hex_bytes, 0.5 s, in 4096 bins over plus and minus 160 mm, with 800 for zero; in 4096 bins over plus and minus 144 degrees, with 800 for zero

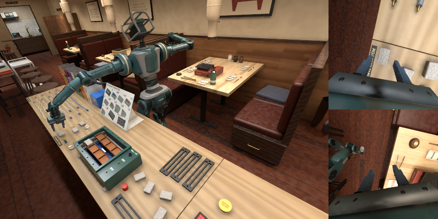R 47 498 1985, 0 100 1, 34 0 94, 52. L -911 740 1007, -27 96 3, 66 16 73, 58. Base. Camera 814, -5 54 84, 100 9 0

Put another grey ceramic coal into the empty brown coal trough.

80080080080080080086E7EA7FB87780080080077F800800800
